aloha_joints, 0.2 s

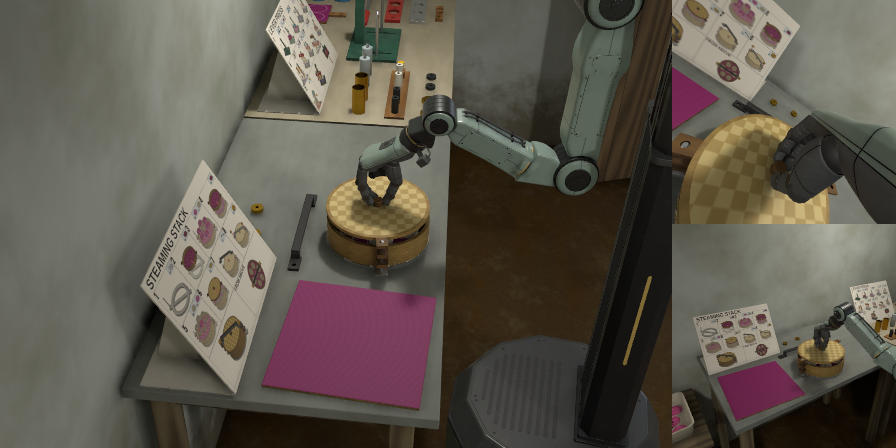R joints -17 -5 126 -11 -85 14, 505 103 118, 1 -3 -100, 100 0 1, 13, tips 20 37 148, 31 71 150, 8 67 149, -13 52 67. Torso joints 698. Base. Camera 176 1644 1214, 22 -77 -60, -96 -27 0
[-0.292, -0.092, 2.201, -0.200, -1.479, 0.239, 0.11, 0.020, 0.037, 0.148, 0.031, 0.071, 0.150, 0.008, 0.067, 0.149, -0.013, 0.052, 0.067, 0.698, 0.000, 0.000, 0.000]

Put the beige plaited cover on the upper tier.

[-0.293, -0.103, 2.208, -0.207, -1.472, 0.260, 0.00, 0.022, 0.062, 0.140, 0.028, 0.056, 0.144, 0.007, 0.055, 0.144, -0.013, 0.052, 0.067, 0.698, 0.000, 0.000, 0.000]
